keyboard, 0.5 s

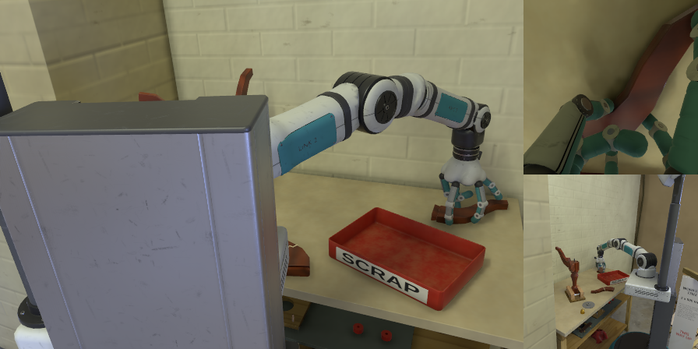R 473 605 995, 0 100 0, -10 0 -100, 64, tips 0 -7 145, 111 -36 130, 28 40 151, -37 52 149, 20 6 93. Base. Camera 626, -3 42 90, 100 8 0

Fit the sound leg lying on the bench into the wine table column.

> a3 r54 s1 k1 q3 x14 ring -3 5 1
